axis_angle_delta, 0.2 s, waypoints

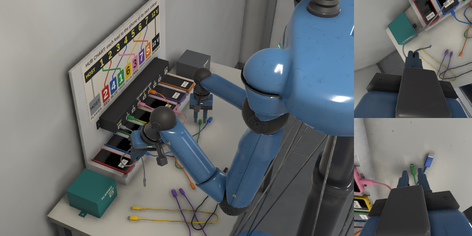R 458 -311 806, 0 0 -100, -92 -38 0, 27. L 468 203 1055, 47 -1 -88, -63 -71 -32, 3. Base. Camera -89 1055 2106, 33 -68 -66, -90 -44 1

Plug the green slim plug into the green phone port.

right position: 0.0 0.1 -1.0; rotation: 0.39 -0.91 -0.16 0.1
left position: 0.0 0.0 0.0; gripper: 0.5
base: 0.0 0.0 0.0
